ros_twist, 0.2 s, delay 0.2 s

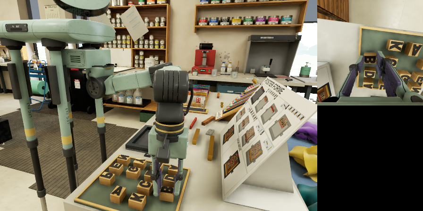R 688 -431 40, 0 0 -100, -99 -11 0, 33. Base. Camera 787 -818 365, -29 91 -29, 95 31 2

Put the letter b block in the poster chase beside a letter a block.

twist: {linear: {x: -0.035, y: 0.123, z: 0.070}, angular: {x: 0.00, y: 0.00, z: -0.05}}
gripper: {position: 0.027}
cmd_vel: {linear: {x: 0.000, y: 0.000}, angular: {z: 0.00}}
